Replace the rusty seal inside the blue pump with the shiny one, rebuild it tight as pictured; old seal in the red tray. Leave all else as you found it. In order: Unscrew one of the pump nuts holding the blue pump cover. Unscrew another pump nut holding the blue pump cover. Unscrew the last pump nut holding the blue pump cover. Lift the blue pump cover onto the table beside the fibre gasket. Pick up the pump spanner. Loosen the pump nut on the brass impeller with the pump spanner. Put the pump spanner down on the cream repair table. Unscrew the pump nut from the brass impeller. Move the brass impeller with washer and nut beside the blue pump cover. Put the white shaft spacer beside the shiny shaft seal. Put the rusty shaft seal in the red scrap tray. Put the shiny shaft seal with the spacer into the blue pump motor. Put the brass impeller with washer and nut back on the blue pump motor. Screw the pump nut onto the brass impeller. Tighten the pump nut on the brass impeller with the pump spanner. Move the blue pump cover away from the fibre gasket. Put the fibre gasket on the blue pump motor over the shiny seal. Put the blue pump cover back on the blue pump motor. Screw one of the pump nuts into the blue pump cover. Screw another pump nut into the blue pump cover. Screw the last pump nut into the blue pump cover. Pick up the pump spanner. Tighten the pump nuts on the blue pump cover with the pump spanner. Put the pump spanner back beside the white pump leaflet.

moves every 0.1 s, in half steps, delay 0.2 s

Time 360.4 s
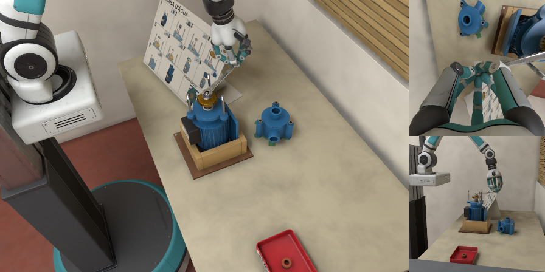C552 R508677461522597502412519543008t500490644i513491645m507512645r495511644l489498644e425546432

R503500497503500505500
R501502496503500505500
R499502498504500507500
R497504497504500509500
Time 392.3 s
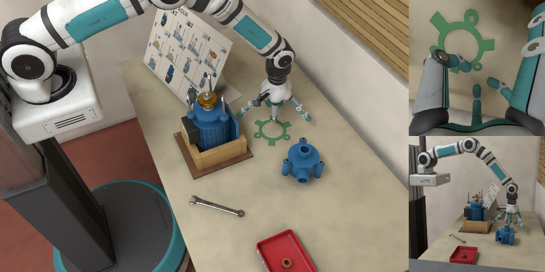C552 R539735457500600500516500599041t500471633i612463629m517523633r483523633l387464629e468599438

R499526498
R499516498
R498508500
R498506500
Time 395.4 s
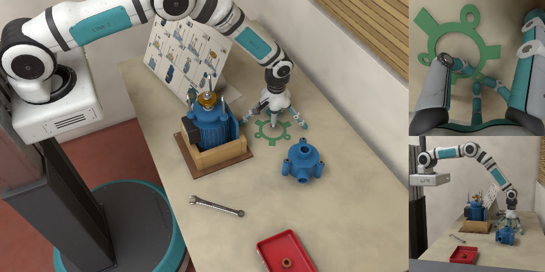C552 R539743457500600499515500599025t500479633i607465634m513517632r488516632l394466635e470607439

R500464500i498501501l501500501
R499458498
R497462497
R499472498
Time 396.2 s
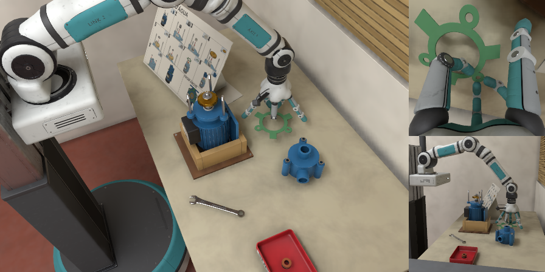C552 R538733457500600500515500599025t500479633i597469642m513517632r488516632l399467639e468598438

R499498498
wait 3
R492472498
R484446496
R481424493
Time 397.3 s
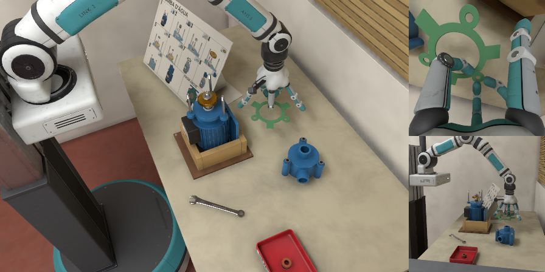C552 R534716456501600500515500599025t500479633i597469642m513517632r488516632l399467639e463585437

R475412494
R475412492
R477412492
R473414491500498500500
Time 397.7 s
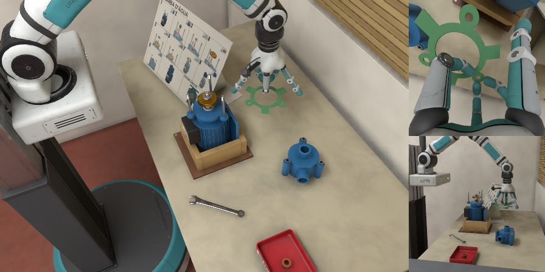C552 R529697455501600500515500599025t500479633i597469642m513517632r488516632l399467639e454571435

R467416490
R456424487
R442434484500500502500
R429452480
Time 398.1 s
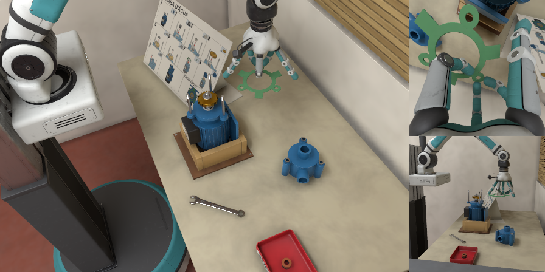C552 R523679453501600500515500599025t500479633i597469642m513517632r488516632l399467639e443558432

R421468478500498502500
R415484477
R413494477m499497499r500498499
R415498477500498500500
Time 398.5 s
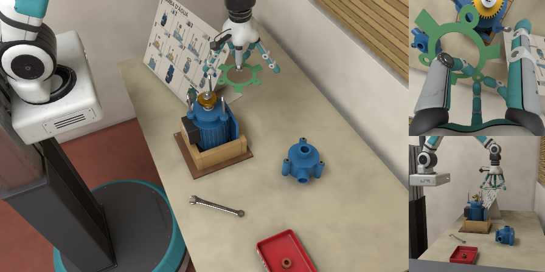C552 R508670449501600500514500599025t500479633i597469642m513517632r488516632l399467639e430548428

R421498478
R440498483
R460500488
R475500492
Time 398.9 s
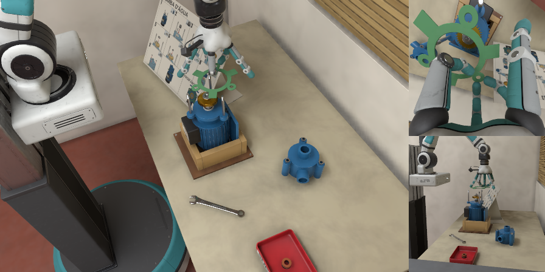C552 R490670444501600500513500599025t500479633i597469642m513517633r488516632l399467639e416541425

R487498495500500502500
R495498497
hold
hold
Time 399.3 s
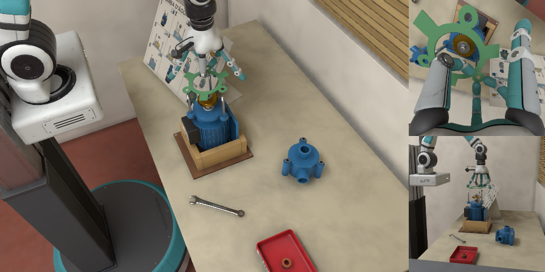C552 R486670443501600500513500599025t500479633i597469642m513517633r488516632l399467639e412539424

Rm498496497
hold
hold
R502512499500506502500
R507524498499510504500
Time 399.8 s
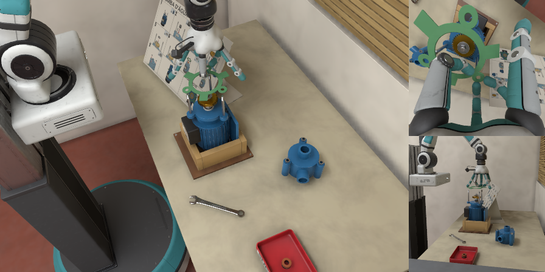C552 R486670443500600500513500599025t500479633i597469642m513517633r488516632l399467639e412540424

R507524498499508504500
R502516499500504502500
R499510498
R497508497
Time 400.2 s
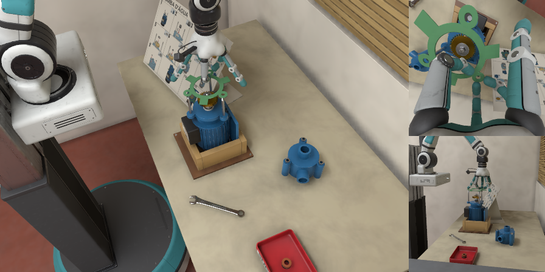C552 R487674443498600499518501598025t500479633i597469642m513517633r488516632l399467639e417541425

R499506498
R499506498
hold
hold
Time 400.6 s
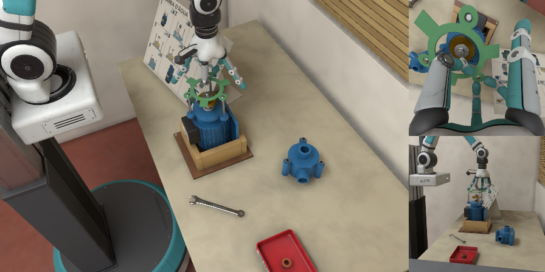C552 R487676443498600499518501598025t500479633i597469642m513517633r488516632l399467639e418542425

R498498500r501500500
hold
hold
Rt500503498i505498496m498497498l498499499
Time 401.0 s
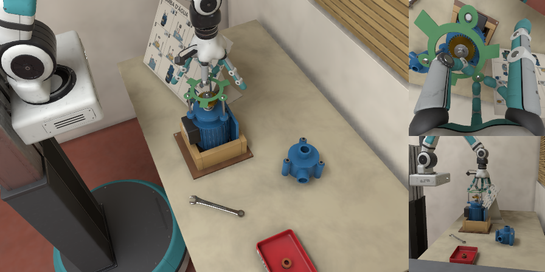C552 R487677443498600499518501598025t500479633i597469642m513517633r488516632l399467639e419542425

Ri507498495l497499498
Ri507497495
hold
R499506498i505498496l498499498
R499512498
R499514498
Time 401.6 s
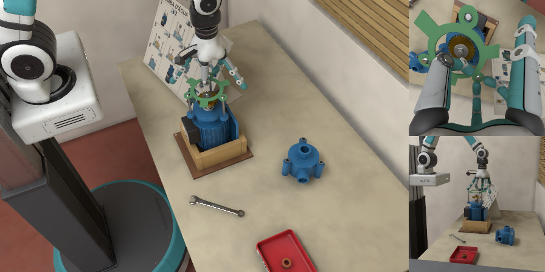C552 R487677443498600499518501598025t500479633i602467638m513517633r488516632l397466637e419542425

R499514498l502501501
R499510498
R499506498t500502498m498498498
Rt500501499i501500499m499499499l499500499
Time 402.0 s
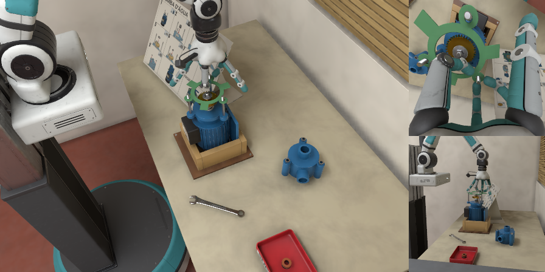C552 R487680443498600499518501598025t500479633i603466638m513517633r488516633l396466636e421543426

Rt500499500i501500500m501500500r500501500l497499498
Rm501501500r499501500
Rt500498500
Rt500496500i506498495m502504500r497504500l496499497
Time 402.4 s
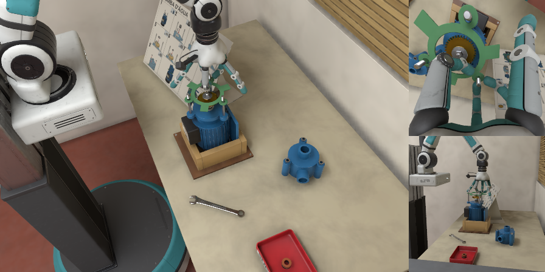C552 R487681443498600499518501598025t500479633i601467639m513517633r488516633l397467637e421543426

Rt500495500i508497494m502504500r497505500l495498496
Ri508497493m502504500l494498495
hold
Ri503499497l497499497
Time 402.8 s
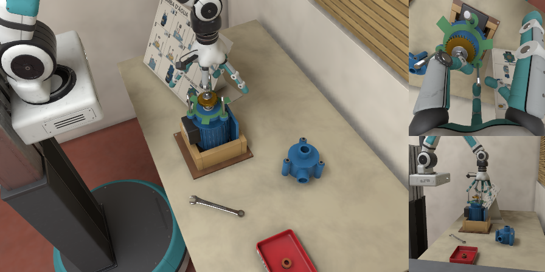C552 R487681443498600499518501598033t500475633i607465635m515520633r486519632l392465634e421543426

hold
hold
R499472498t500499500i504499496m501501500r499501500
R499444498t500498500r499502500
R497432497
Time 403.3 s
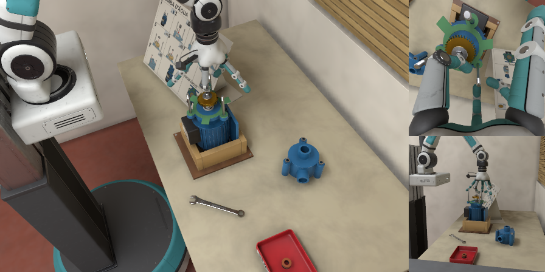C552 R487681443498600499518501598037t500473633i610464632m516522633r484522633l388464630e422543426

R498438500t500499500i503499498
R500462500
R500486498i503499497
hold
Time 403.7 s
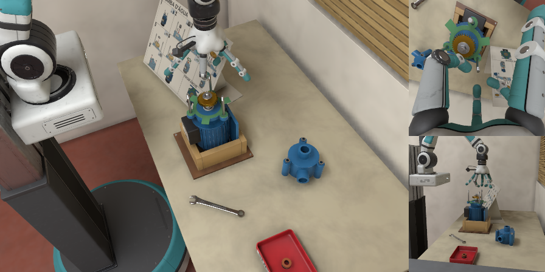C552 R487668443498600499518501598041t500471633i610464632m517523633r483523633l388463629e413540424

Ri501500499
hold
hold
Rt500498502i499500501m502502502r498502502l501500501
